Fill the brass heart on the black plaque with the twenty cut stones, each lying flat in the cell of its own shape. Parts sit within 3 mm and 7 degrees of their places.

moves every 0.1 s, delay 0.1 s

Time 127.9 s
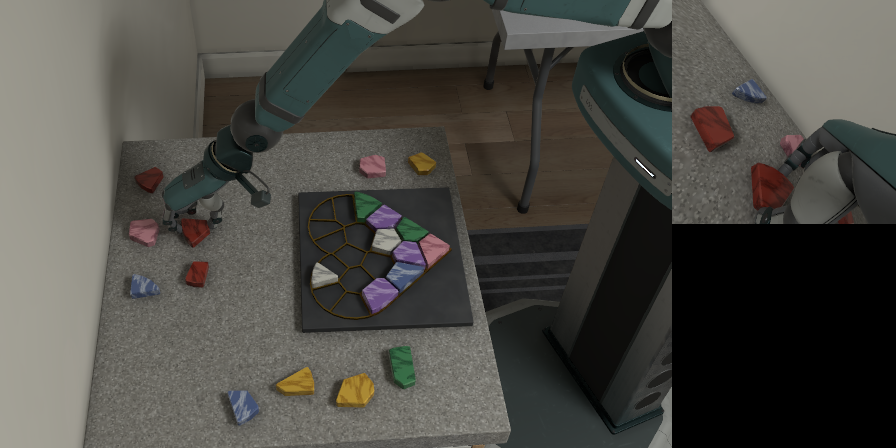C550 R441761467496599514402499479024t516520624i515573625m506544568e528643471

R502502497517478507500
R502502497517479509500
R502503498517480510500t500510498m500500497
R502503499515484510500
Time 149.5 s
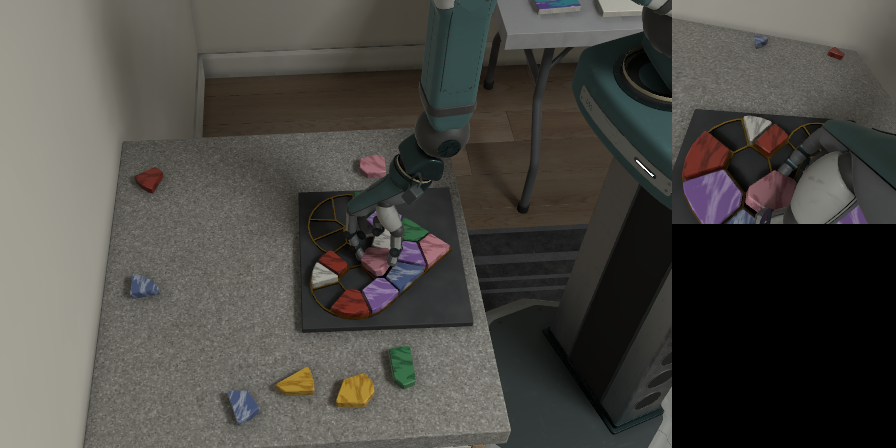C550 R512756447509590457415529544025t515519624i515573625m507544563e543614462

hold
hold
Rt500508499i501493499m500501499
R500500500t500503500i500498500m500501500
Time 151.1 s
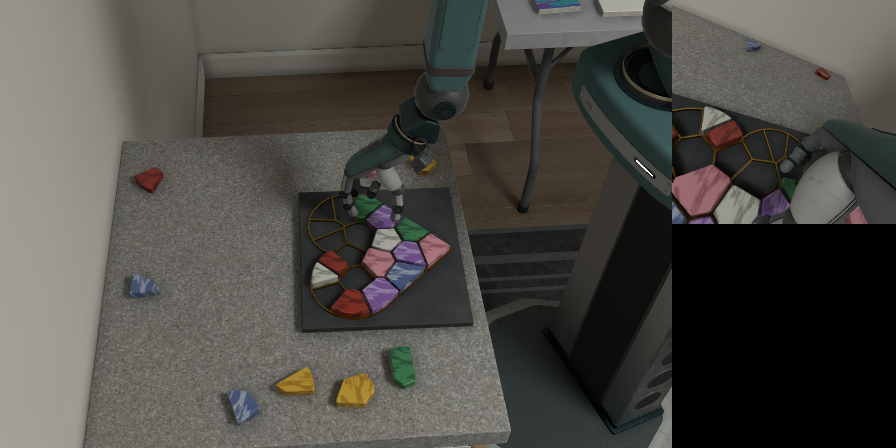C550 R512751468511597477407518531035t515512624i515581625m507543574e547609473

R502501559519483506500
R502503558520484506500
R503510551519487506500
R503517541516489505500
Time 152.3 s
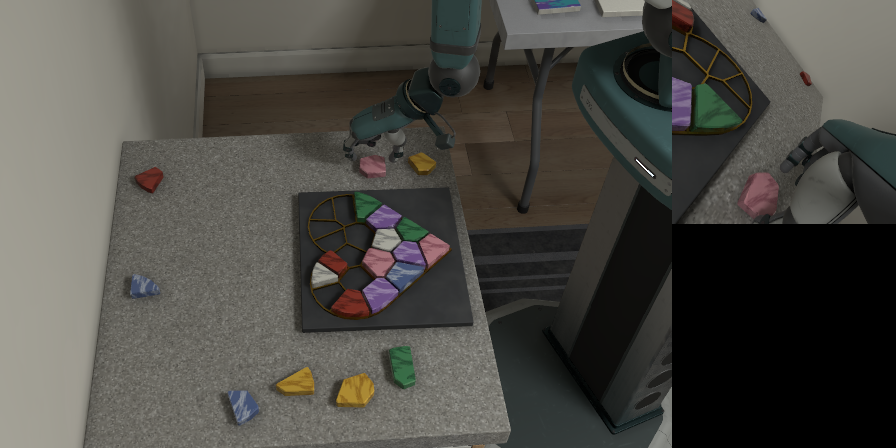C550 R513757501501598518400500504033t515514624i515579625m507543574e544616493

R500512500t500504500i500495500
R500507500t500504500i500495500
Ri500495500
Rt499500500i500499500
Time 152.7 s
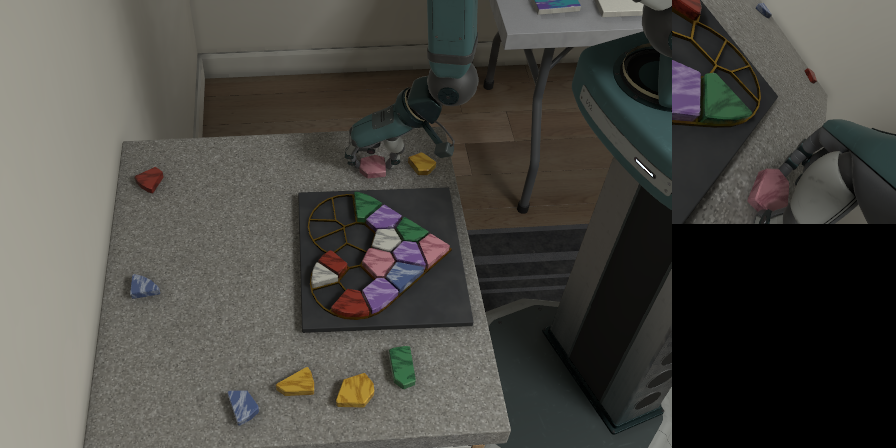C550 R513761501501598519400500504026t516518624i515574626m507543574e541621494

Rt500504499i500495499m500500499
Rt500509499i501491499m500500497
R500498500t501511498i501490498
R500492500t501511498i501489498m500500497
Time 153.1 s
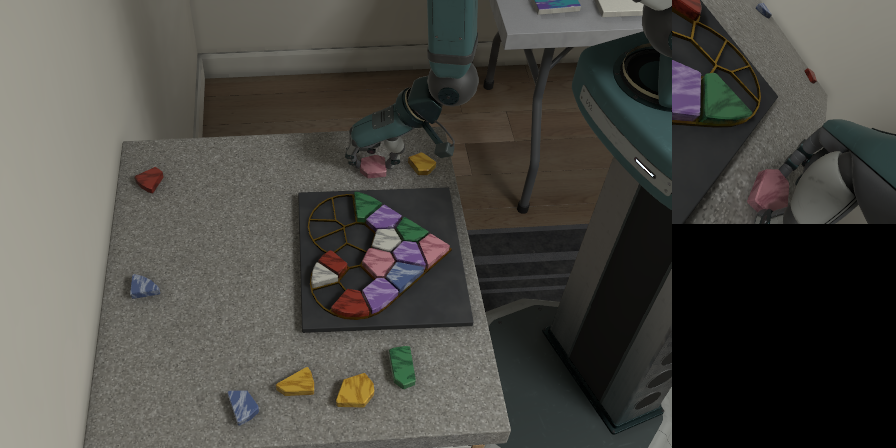C550 R513761501501598519400500504025t515518624i515573625m507543572e541621494

R499485497500499499500t501512499m500500497
R497477482500495498500m500500497
R494472464499489495500m500500497
R492480446500484493500
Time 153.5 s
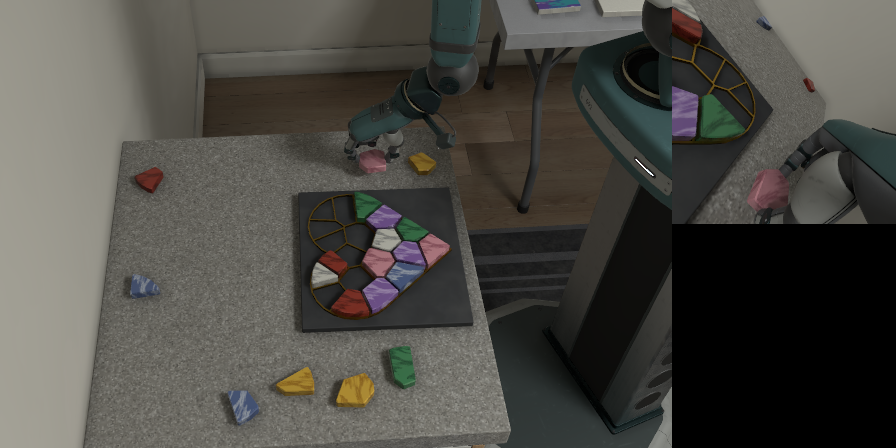C550 R512753496502598518400502498024t515519625i515573625m507544569e545614491

R490493434500480491500m500500497
R488501427500479491500
R487502425500479491500
R489501424501479491500t500511498m500501497
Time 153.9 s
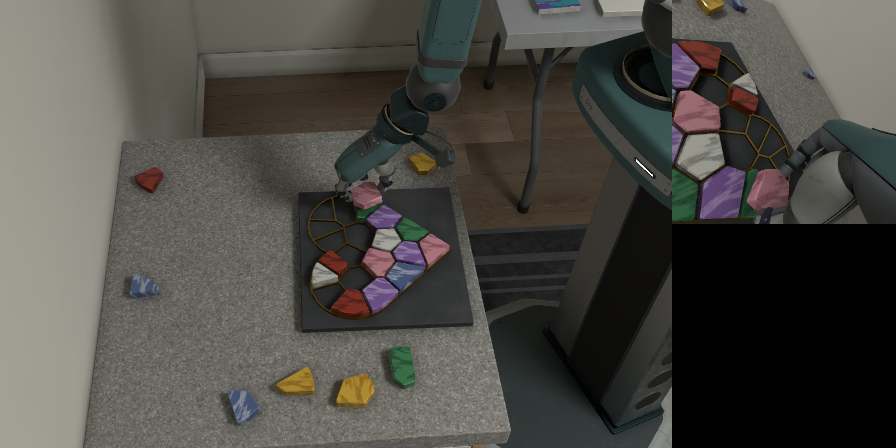C550 R508749470508598520405514471024t515519625i515573625m507544566e548608475

R490501426502480491500
R491505435502484492500
R493508447501488494500
R497507468501493497500
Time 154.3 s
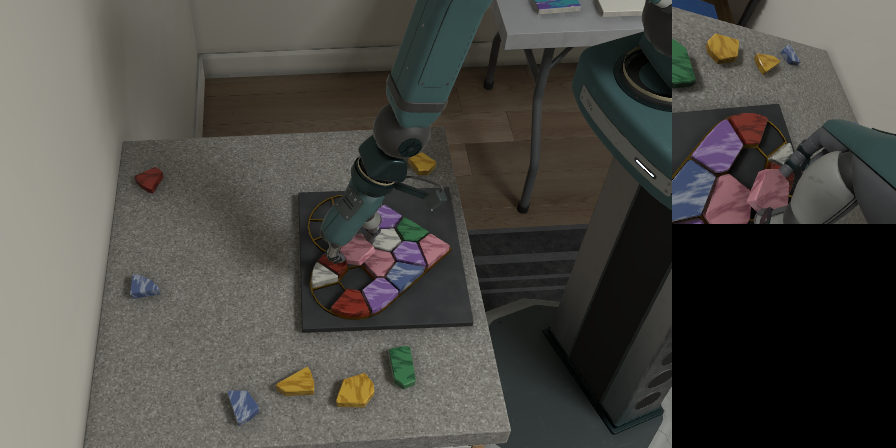C550 R504750444514596526418526448025t515519625i515573625m507545563e548610458

R500503487500498499500
hold
hold
hold
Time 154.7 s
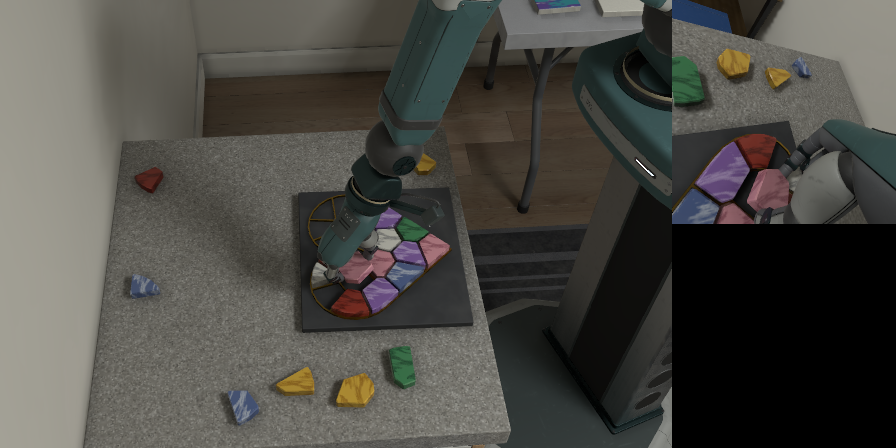C550 R503751439515595527421528446025t515519625i515573625m507545563e548612454

R500501499
R500501499
R500501499
hold
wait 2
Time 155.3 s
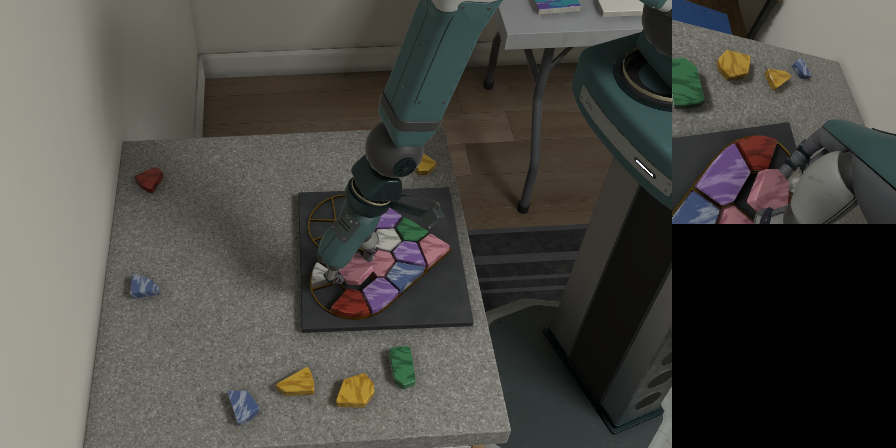C550 R503751438515595526421527446025t515519625i515573625m507545563e548612453

R501503501
R502506502500499500500
R501508502
R500508501
R500508500500500500500
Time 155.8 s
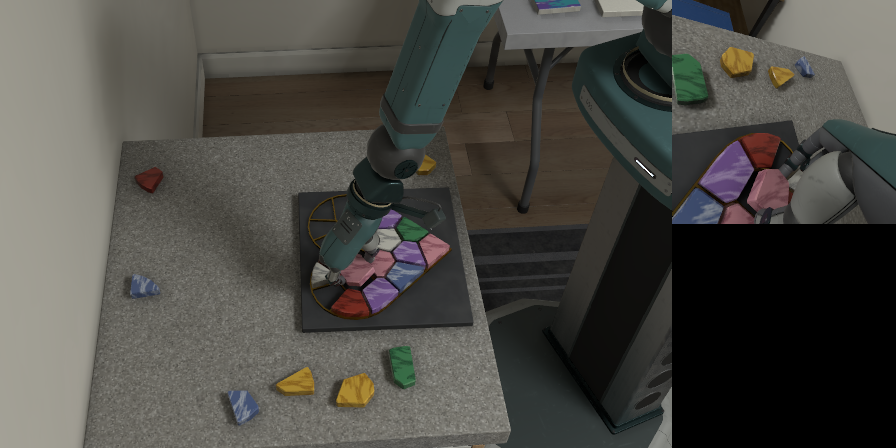C550 R504753438515595527421528445025t515519625i515573625m507545563e547613453

R500507500
R499505500
R499503500
R498503499
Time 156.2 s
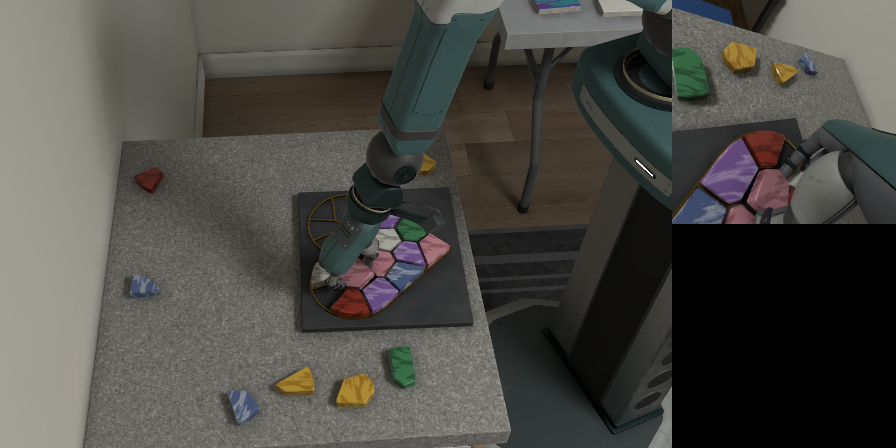C550 R504755439515595527421528445025t515519625i515573625m507545563e545615453

R498503499
hold
hold
R499501500t500509499i501493499
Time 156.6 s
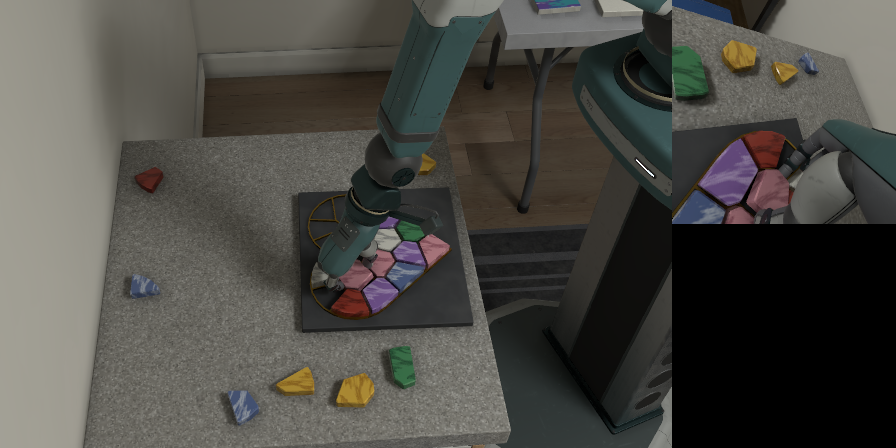C550 R503756438515595527421528445025t515518625i515572625m507545563e545616453

R499500500t500503500i500498500
R499499500t500499500i500501500
R499497500t500497500i500503500
R500493500t500495500i500505500
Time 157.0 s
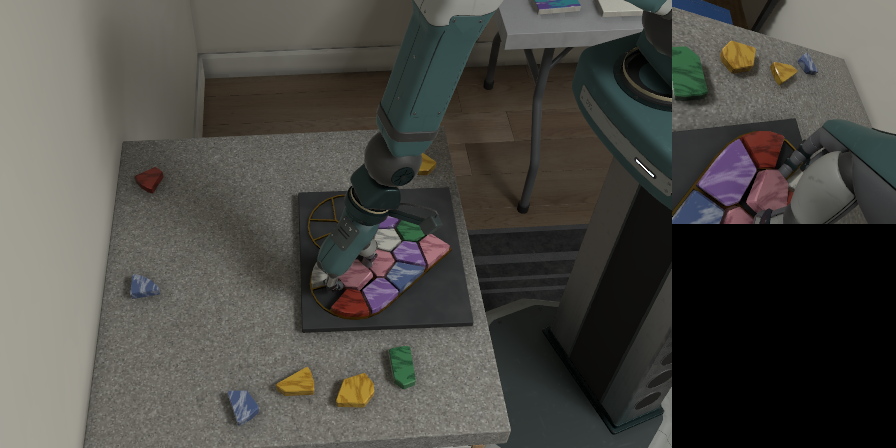C550 R503756438514595527421528445027t515517625i515573625m507545563e545615453

R501489500t500493500i500508500m500499505
R501485500t500496500m500500506
R497485501500501500500t500499500i500504500m500501507
R484491508498509499500m500500506
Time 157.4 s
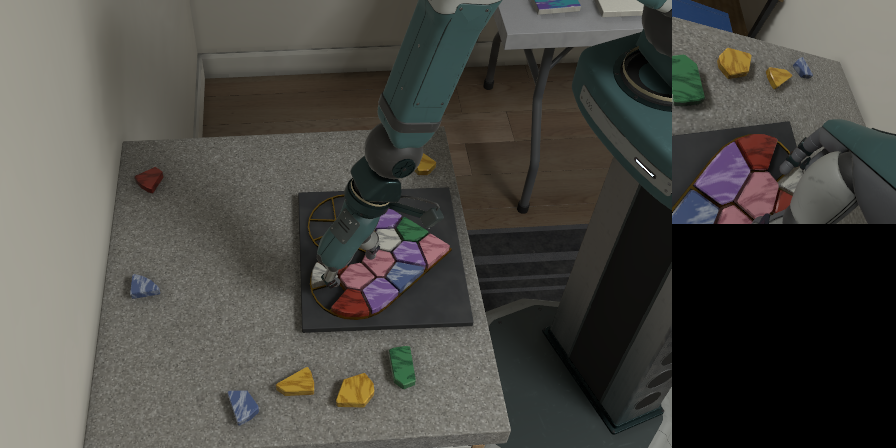C550 R503751438514595527421527445036t515511625i515580625m507544567e548612453

R468498516496517498500m500499505
R452502524494525498500
R443502529492529498500
R439502532492531499500m499500501
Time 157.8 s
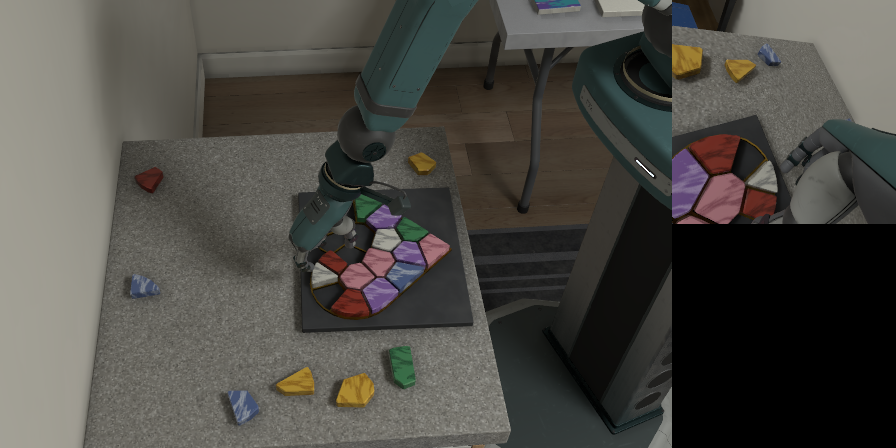C550 R492749444521596518411527462036t515512625i515581625m507543573e545613458

R439502533491531501500
R439502533491530502500
R440502533491529503500
R439503533490529504500
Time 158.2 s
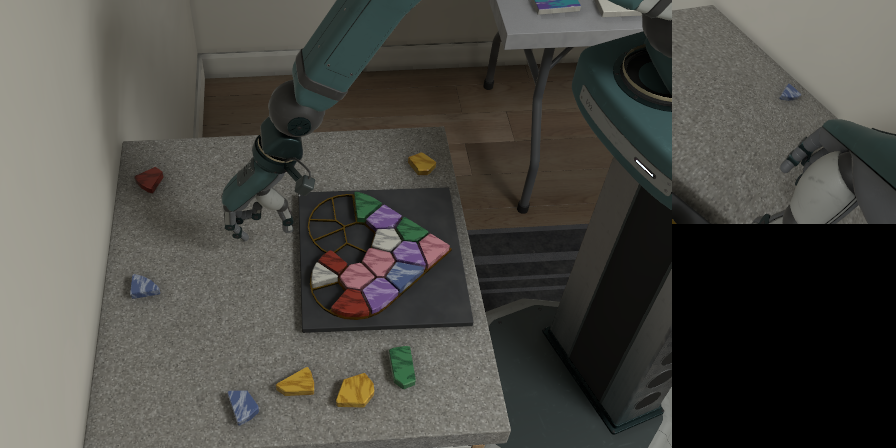C550 R467749456525597495403525501035t515512625i515581625m506543574e537623467

R440503532490528505500
R441503532490528506500
R442503533489527507500
R442503533488527509500
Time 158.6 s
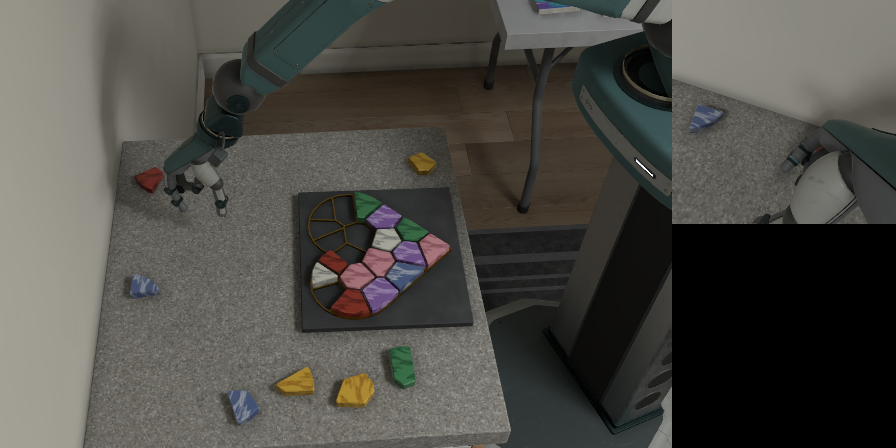C550 R441749468513595473410523536036t515512625i515581625m506543574e530638474

R444503531488527511500
R455503527489523512500
R469503521491518511500
R484502513494511507500
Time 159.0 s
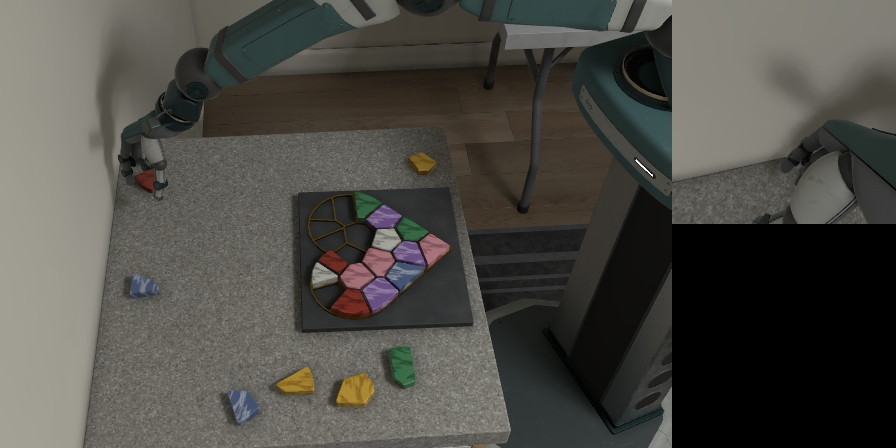C550 R418750480488590457426521564035t515512625i515581625m506543574e526657480

R494502505
hold
R500501500500500501500
hold
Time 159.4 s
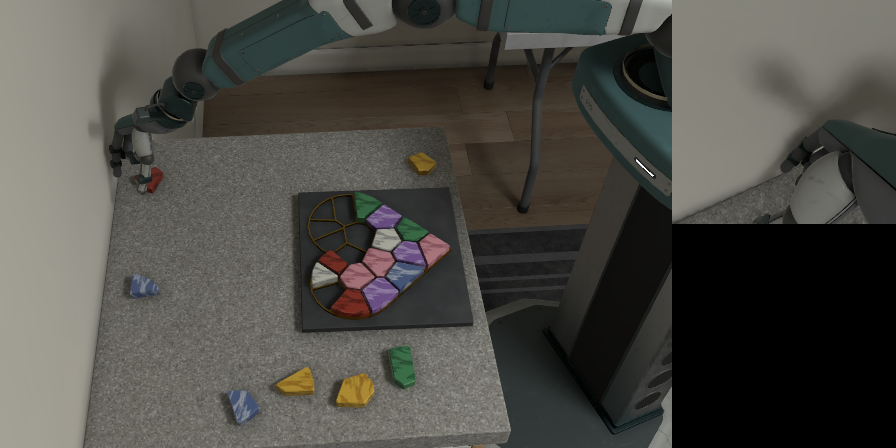C550 R414750483479586454431520570035t515512625i515581625m506543574e526661482

hold
hold
hold
B496500500
B484500500
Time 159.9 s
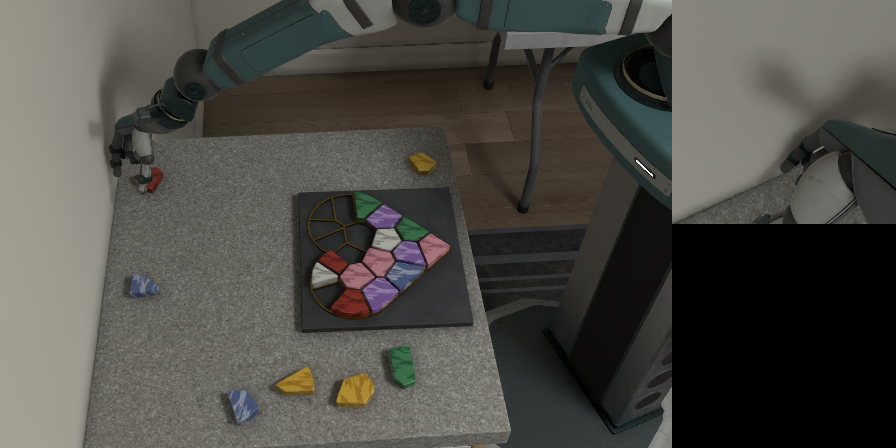C550 R414750483478586454431519570035t515512625i515581625m506543574e526661482

B470500500
B463500500
B469500500
B484500500
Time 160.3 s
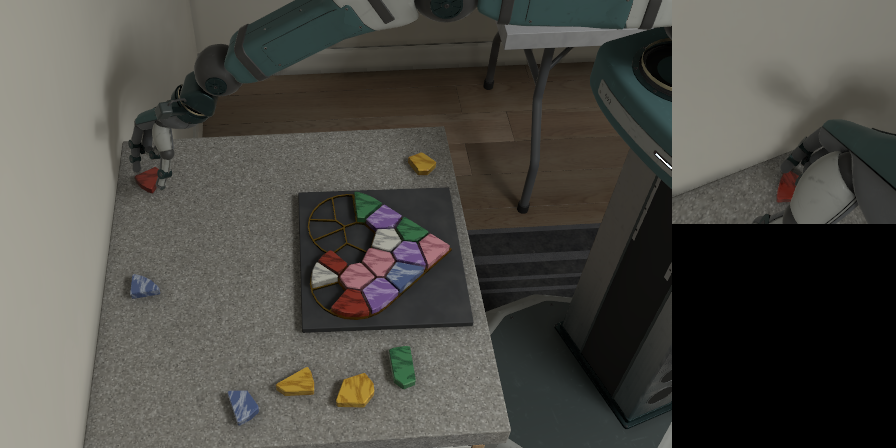C550 R424750487478586454431519570035t515512625i515581625m506543574e535661486

hold
hold
hold
hold
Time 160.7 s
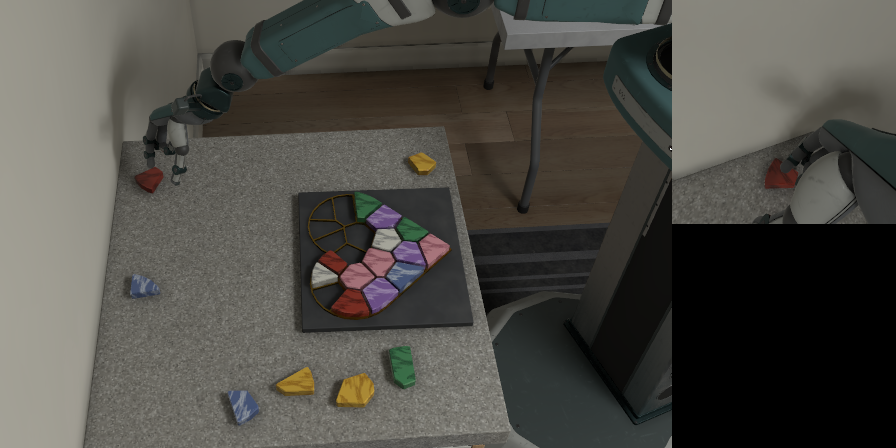C550 R427751488478586454431519570035t515512625i515581625m506543574e539661487

hold
R499502500
hold
hold
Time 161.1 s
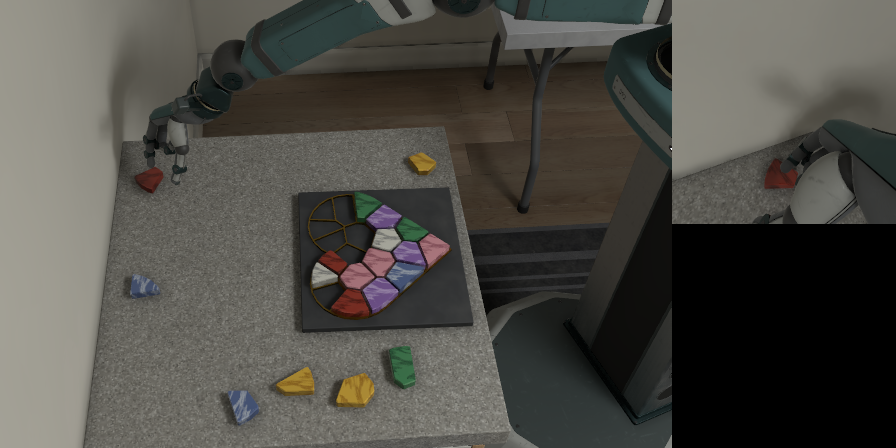C550 R427750488478586454431519570035t515512625i515581625m506543574e539661487

R496512500
R493521500
R494521500
R498511500
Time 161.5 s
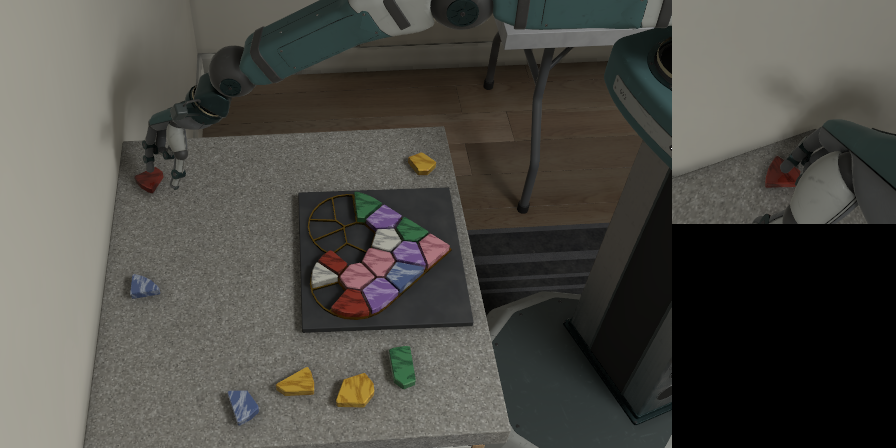C550 R426754488478586454431520570035t515512625i515581625m506543574e539668487

R501505499
R504505497
R509505492500499500500
R516505487500498499500
